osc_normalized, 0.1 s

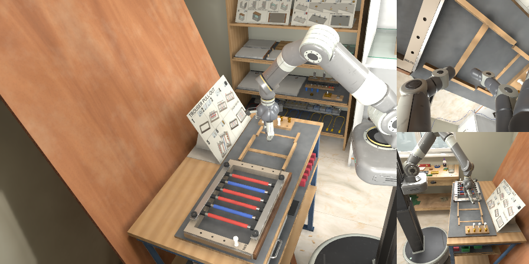R 508 -198 1012, 1 -4 -100, 26 -96 4, 28, tips 0 -27 176, 30 123 158, 0 24 178, -30 124 157. Base. Camera 372 1226 2060, 26 -78 -58, -97 -23 -12

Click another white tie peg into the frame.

[-0.027, -0.174, 0.005, 0.000, 0.000, 0.000, 0.63, 0.000, 0.000, 0.000, 0.000, 0.000, 0.000, 0.000, 0.000, 0.000, 0.000, 0.000, 0.000, 0.000, 0.000, 0.000]
